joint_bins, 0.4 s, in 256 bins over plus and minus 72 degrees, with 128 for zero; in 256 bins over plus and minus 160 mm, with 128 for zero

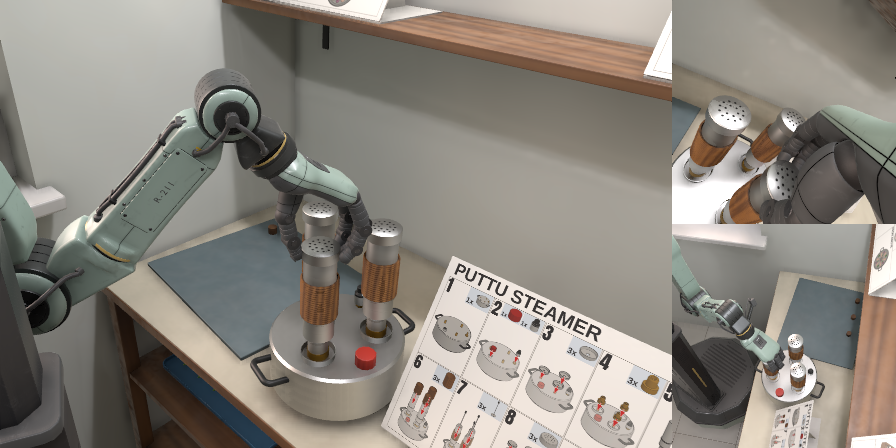R joints 100 9 129 6 -101 -7, 33 -479 306, 0 -1 -100, -1 -100 1, 48, tips 22 23 148, 27 89 150, 4 90 150, -16 83 145. Torso joints 827. Base. Camera -641 -213 752, 80 -35 -49, -38 -92 3

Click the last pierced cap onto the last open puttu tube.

128 130 130 128 124 128 73 128 128 128 128 128 128 128 128 128 128 128 128 128 128 128 128
